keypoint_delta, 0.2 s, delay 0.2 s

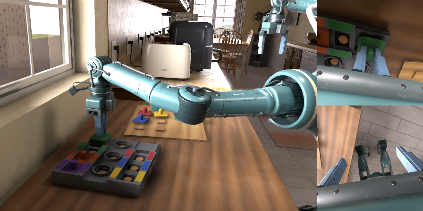R 498 118 1241, 0 100 0, 92 0 39, 110. L -168 353 827, -1 100 0, 20 0 98, 17. Base. Camera 416, 1 30 95, 100 -4 0

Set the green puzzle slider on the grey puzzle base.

L498510499499500496501500504 B500500500
